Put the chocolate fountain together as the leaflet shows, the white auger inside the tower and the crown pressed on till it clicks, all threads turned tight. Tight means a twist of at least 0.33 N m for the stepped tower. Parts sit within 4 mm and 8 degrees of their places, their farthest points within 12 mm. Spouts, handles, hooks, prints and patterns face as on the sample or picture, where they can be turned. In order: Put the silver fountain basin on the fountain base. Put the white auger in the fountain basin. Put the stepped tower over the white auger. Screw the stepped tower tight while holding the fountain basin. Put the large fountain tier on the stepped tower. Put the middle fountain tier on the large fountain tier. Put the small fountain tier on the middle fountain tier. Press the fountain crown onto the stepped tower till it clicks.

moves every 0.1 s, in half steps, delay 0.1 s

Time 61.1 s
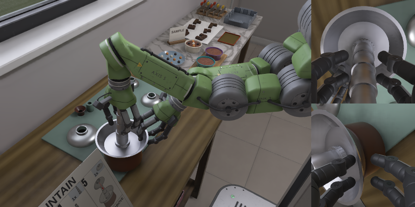C541 R501664402439578484575563519016t518484646i518517647m482517647r482482646e611612443 L483646397500600500414500551038t519527647i518473647m482472647r482527647e556606386

R504498499t500505500i500495500m500495500r500504500 L504498501500384500500m500502500
Rt500505500i500495500m500495500r500504500 L502498501500384500500
Rt501500500i500495500m500495500r500504500 L502500501500386500500
Ri500495500m500495500r500504500 L502498499500386500500
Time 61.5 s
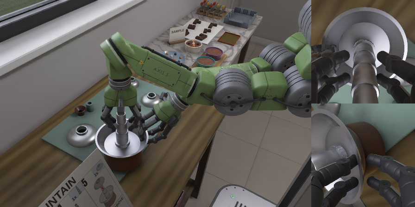C541 R501664402439577484575563519007t518488647i518511647m482511647r482486646e611612443 L483646397500600500404500472037t518526647i518473647m482474647r482526647e557601385

Rt500499500i500495500m500495500r500504500 L504498499500384500500
Ri500495500m500494500r500499500 L504498501498384501500
Rt500503499i500497498m500496498r500504498 L502498501498384501500
Rt500508497i500492496m500492496r500510496 L502498501500384500500
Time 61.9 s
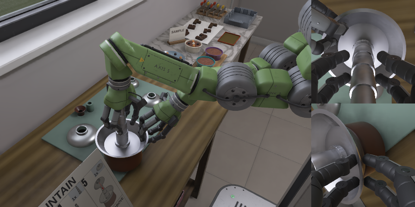C541 R501664402439578484575563519003t518487647i518506647m482505647r482487647e611612443 L483646397500600499455500410037t518526647i518473647m482474647r482526647e558596385

Rt500509496i500490494m500491494r500513495 L502498501501384502500
Rt500509496i500488494m500489494r500513495 L504498501500384500500e500488500
R502500501m500489494r500513495 L504498501500386500500
R502504501 L502498499500386500500e498492501
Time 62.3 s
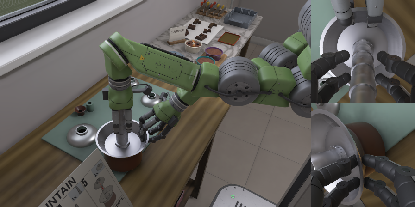C541 R501664402439578484575563519000t518490646i518506645m482505645r482489646e611612443 L483646397500600500535500406037t518526647i518473647m482474647r482526647e559593385

R502508501i500488494m500488494r500513494 L502498501500384500500e498496501
R504510501t500509496i500487494r500514494 L502498501500384500500e498500501
Rt500511495i500485493m500486493r500516493 L502498499500384500500e500502500
Rt500512495i500484492m500485492r500518492 L502498499500384500500e500500500
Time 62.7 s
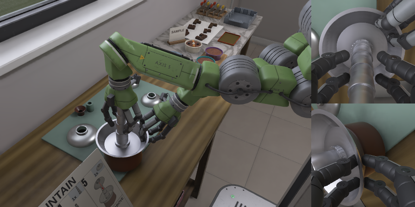C541 R501664402438577484575564519000t518490646i518505645m482504645r482489646e611613443 L483646397501600500593500462037t518526647i518473647m482474647r482526647e559593385

L502498499500384500500e500500500
L502498499498384501500e500498500
L502500499498384501500e500502500
L502498501501384502500e500502500
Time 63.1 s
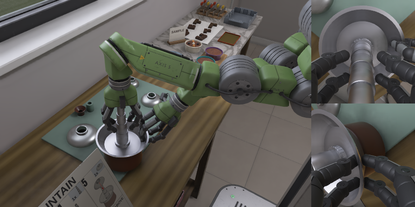C541 R501664402438577484575564519000t518490646i518505645m482504645r482489646e611613443 L483646397500600500590500543037t518526647i518473647m482474647r482526647e559592385

L502498501501384502500e500502500
L502498501500384500500e498500501
L502500499500384500500e498500501
L502498499500384500500
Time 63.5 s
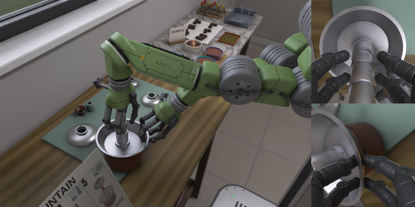C541 R501664402438577484575564519000t518490646i518505645m482504645r482489646e611613443 L483646397500600500530500595037t518526647i518473647m482474647r482526647e559593385

Re498498499 L502498499500384500500e500496500
L502498501500392500500
L502498501500430500500
hold
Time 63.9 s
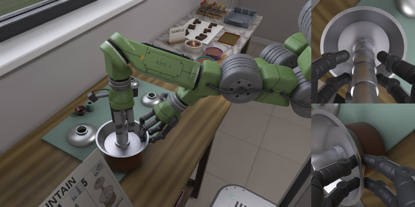C541 R501664402438577484575564519000t518490646i518505645m482504645r482489646e611613443 L483646397500600500461500592037t518526647i518473647m482474647r482526647e559591385

hold
hold
L502500499498504501500t500493500i500506500m500506500r500494500
L502500499500508500500t500488500i500512500m500512500r500489500
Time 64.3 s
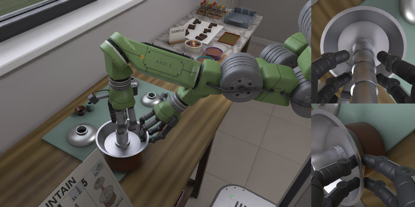C541 R501664402438577484575564519000t518490646i518505645m482504645r482489646e611613443 L483646397500600500460500592034t518525647i518475647m482475647r482525647e559591385

L502498501500512500500t500487500i500512500m500513500r500488500
L502498501500514500500t500494500i500506500m500506500r500493500
L502502499500522500500t500500499i500506500m500505500r500495500
L502506499500538500500t500493497i500508497m500507497r500494497
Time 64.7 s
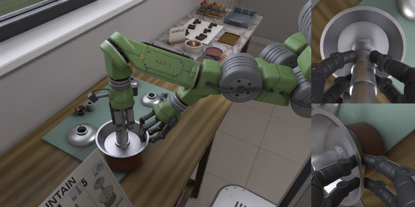C541 R501664402438577484575564519000t518490646i518505645m482504645r482489646e611612443 L483646397500600500471500596015t519516647i518484647m482486647r482514647e559591385

Rt500512494i500485492m500486493r500518491e498498499 L504506499500568500500t500484493i500519491m500519491r500483492e498524501
L504504501500596500500t500479490i500526486m500525486r500475486
L502504501500610500500t499479490i500527485m500525486r500474486
L502504501500614500500i500527485m500520489r500479489
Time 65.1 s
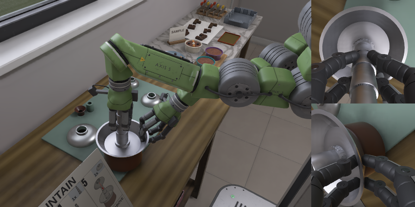C541 R501664402438577484575564519000t518490646i518505645m482504645r482489645e611612443 L483647397500600500530500595008t520512645i518487646m482493644r482508643e559596385

L502504501500614500500t498481491i500527486m500519490r500482491
L502506501500614500500i500526486
L502506501499614498500t498483492m500518491r500483492
L503506503499614498500
